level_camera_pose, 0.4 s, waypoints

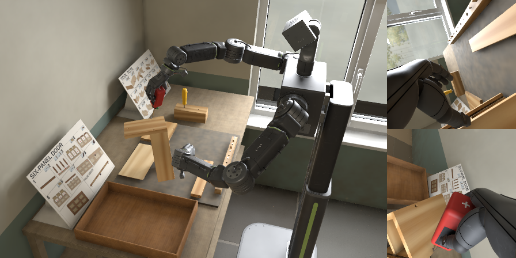R -143 892 1470, -4 100 4, -83 -2 -55, 35, tips 9 15 103, 18 63 105, 3 64 104, -12 65 101, -24 65 92. L -38 1135 1370, -49 57 66, -83 -6 -56, 65, tips 12 0 105, 17 -78 105, 3 -78 105, -11 -78 102, -23 -79 90. Base. Camera 2134, 1 58 81, 100 -2 0
R464723618496600504417498445035t500500500i500500500m500500500r500500500l500500500 L491784593451557566417494444065t500500500i500500500m500500500r500500500l500500500 B500500500

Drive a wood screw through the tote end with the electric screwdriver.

R465727617497600501417498445020t511548474i499479493m501483495r501493499 Lr501500500l500501500
